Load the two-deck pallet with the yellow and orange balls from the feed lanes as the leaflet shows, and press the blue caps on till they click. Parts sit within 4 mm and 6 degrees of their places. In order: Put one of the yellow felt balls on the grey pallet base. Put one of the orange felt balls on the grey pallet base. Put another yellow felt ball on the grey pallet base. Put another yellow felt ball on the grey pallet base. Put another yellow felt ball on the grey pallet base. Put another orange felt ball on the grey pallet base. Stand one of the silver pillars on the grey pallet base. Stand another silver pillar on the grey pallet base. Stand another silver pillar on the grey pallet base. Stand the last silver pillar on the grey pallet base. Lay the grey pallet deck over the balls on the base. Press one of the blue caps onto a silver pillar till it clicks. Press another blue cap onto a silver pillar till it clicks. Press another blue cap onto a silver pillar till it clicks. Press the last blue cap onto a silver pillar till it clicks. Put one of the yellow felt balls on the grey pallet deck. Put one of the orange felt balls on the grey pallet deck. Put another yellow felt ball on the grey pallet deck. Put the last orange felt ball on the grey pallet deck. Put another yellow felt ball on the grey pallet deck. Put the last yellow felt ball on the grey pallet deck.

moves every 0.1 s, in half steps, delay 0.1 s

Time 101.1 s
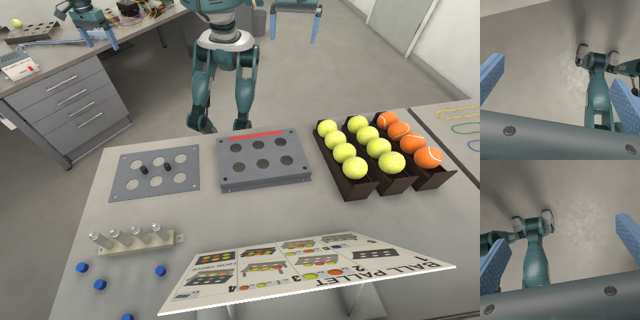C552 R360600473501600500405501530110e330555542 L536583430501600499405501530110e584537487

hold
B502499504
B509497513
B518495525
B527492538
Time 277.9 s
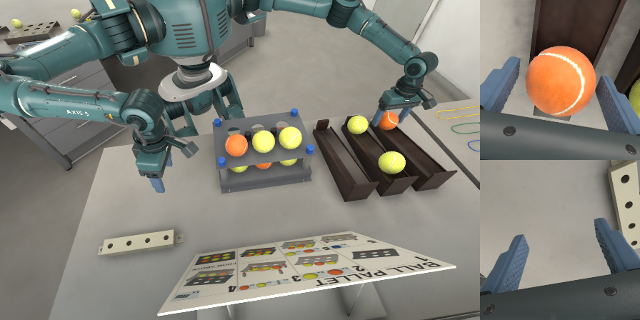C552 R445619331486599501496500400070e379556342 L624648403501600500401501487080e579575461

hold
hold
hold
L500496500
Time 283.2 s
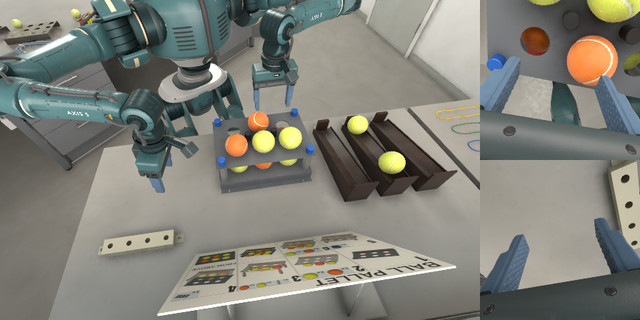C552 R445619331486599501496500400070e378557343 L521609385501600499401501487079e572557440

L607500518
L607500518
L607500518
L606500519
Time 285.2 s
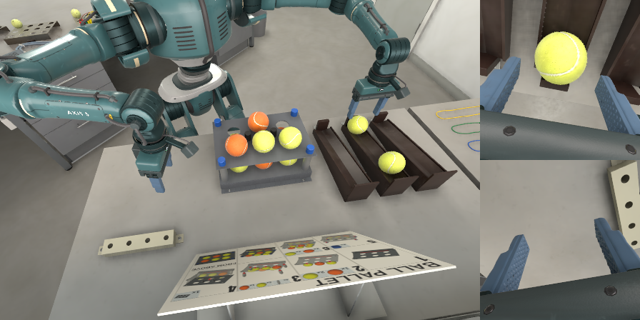C552 R445619331486599501496500400070e379557342 L597634399501600500401501487079e582569472

L498512501
L498528501
L500548500
L499558498498498501500e498516494
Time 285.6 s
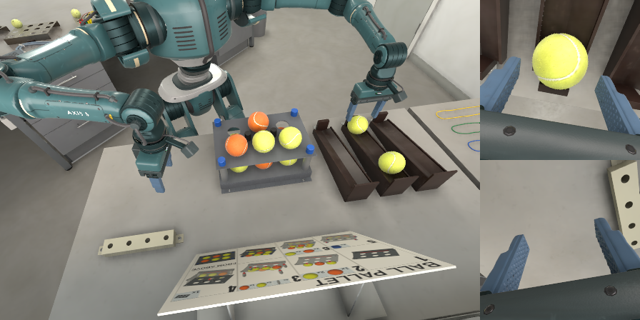C552 R445619331486599501496500400070e379557342 L597638400501600500401501487079e582570472

L500550500
L500530500500500500500
L500514500
hold
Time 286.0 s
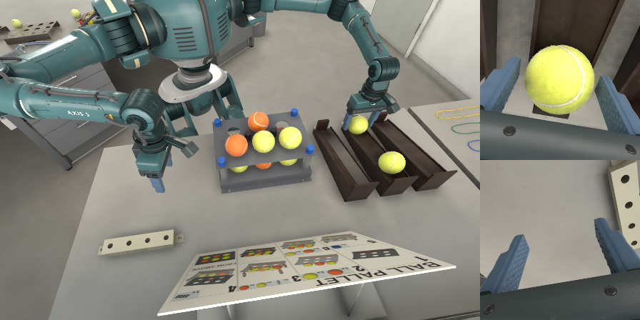C552 R445619331486599501496500400070e379558343 L597647400501600500401501486079e581574470

hold
L500498500500500500475
hold
hold
hold
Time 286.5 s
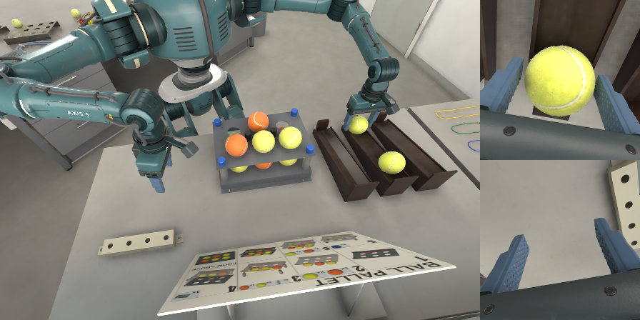C552 R445619331486599501496500400070e378558343 L597648400501600500401501486070e581574470

hold
hold
L500498500
L500488500
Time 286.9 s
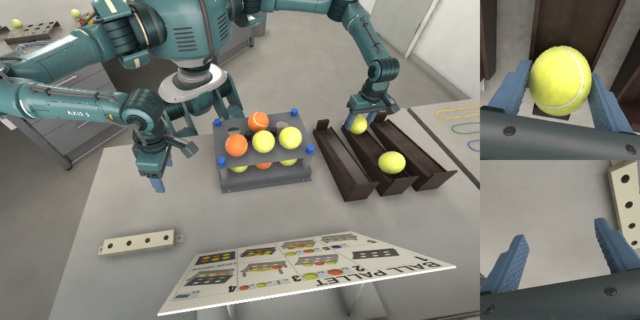C552 R445619331486599501496500400070e378558343 L597648400501600500401501486057e581574470

L500470500
L500444500
L500420500
L496406501500496500500
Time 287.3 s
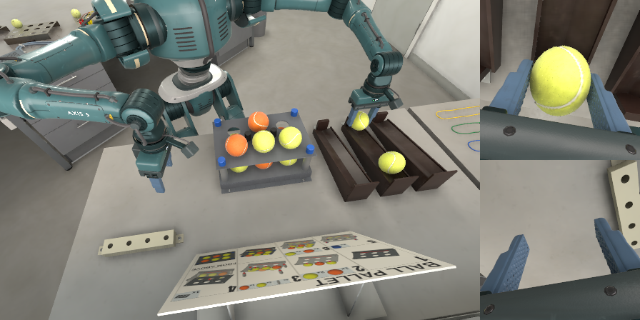C552 R445619331486599501496500400070e378558343 L597641399501600500401501486056e581571471

L489398498500492500500e503458508
L478398496500488500500
L468404495501486502500
L450416491501484502500
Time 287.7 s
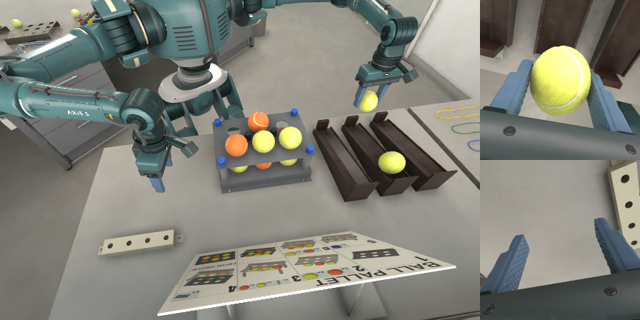C552 R445619331486599501496500400070e379557342 L594619399501600499402501481056e582563473

L430430487500484500500
L414454484500484500500
L404474484500482500500e496480476
L399490484501482502500
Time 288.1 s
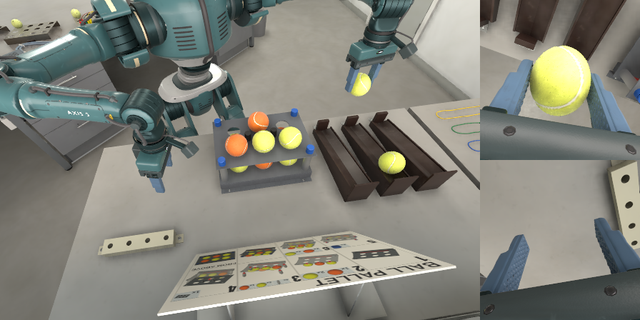C552 R445619331486599501496500400070e379557342 L580604396501600499405500469056e581558471

L395498482501484502500
L397500481501484502500
L398500483500482500500
L395500482500482500500
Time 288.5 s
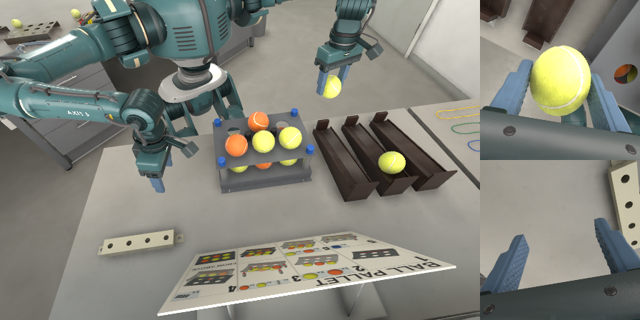C552 R445619331486599501496500400070e379557342 L557602392501600500410501457056e580556463

L397500481499484503500e481490440
L397500481499484503500e477486438
L398500483500482500500e472486434
L398500483500482500500e464486430
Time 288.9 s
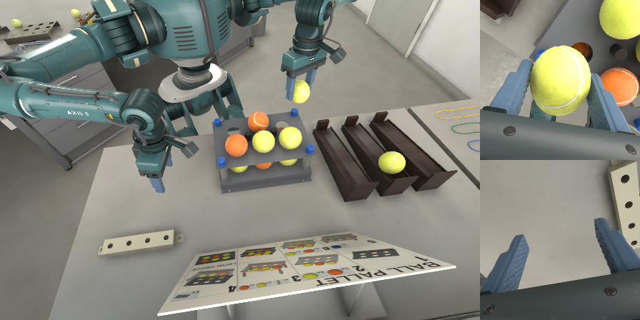C552 R445619331486599501496500400070e379557342 L534602388501600500416500445056e576554450

L395500482498484501500
L395502482498484501500
L398504483500484500500
L401516483501484502500
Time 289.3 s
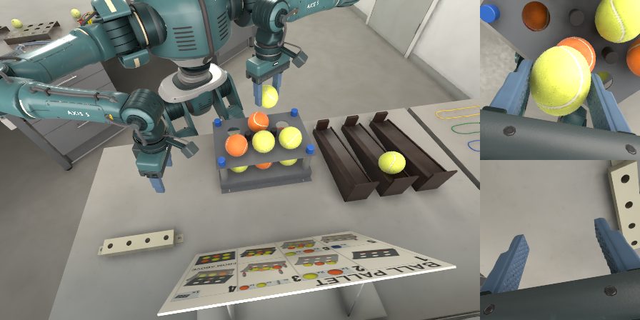C552 R445619331486599501496500400070e379558342 L511603384501600499424500435056e567551434

L408532483499484503500
L428554487498488501500
L450570491500492500500e465530463
L476570497e486530483
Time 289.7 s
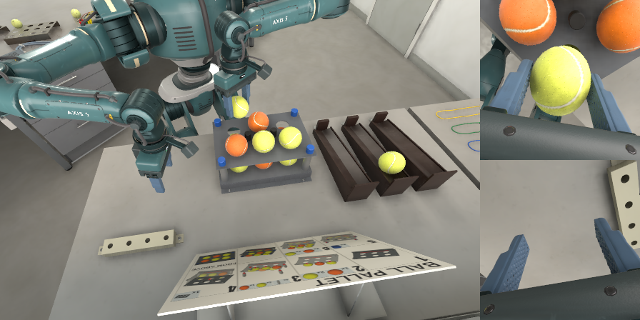C552 R445619331486599501496500400070e379557342 L492610380501600499432500427056e555554420

L494560499e499528496
L500544500498500501500
L500528500
L500514500
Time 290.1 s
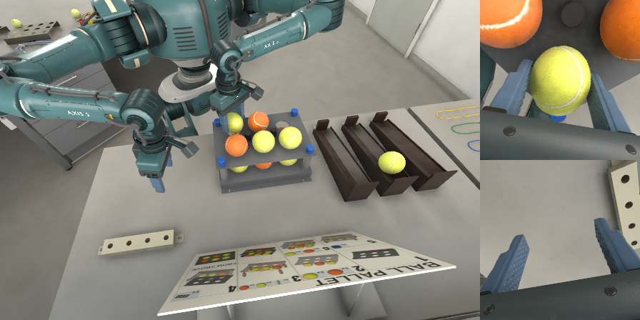C552 R445619331486599501496500400070e379558343 L488623380501600500433500425056e552560418

hold
hold
L500500500500500500517
hold
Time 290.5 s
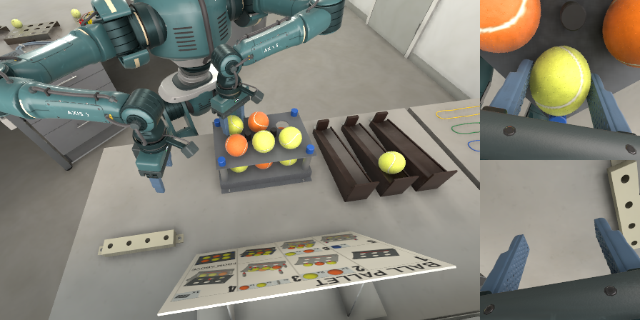C552 R445619331486599501496500400070e379558343 L488625380500600499433500426056e552561418

hold
hold
L500498500
L500486500
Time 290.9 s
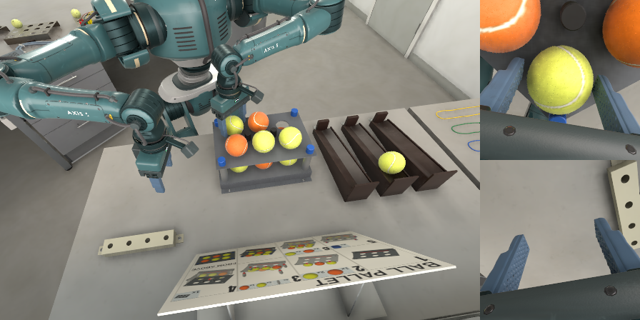C552 R445619331486599501496500400070e379558343 L488625380500600499433500425073e552561417

L503470501
L507450500
L517436496499502498507
L545440488498506497500
